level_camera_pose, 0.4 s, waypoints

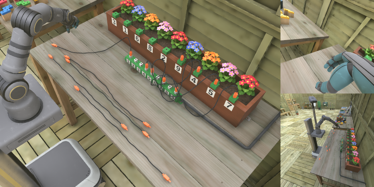R -381 902 1146, -28 95 14, 45 0 89, 39, tips 13 14 104, 18 65 105, 3 65 105. Base. Camera 1035, 0 79 61, 100 0 0
R405725536472595514545500589039t500500500i500500500m500500500 B500500500

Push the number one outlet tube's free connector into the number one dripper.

R382746534472595514545500589039t500499500
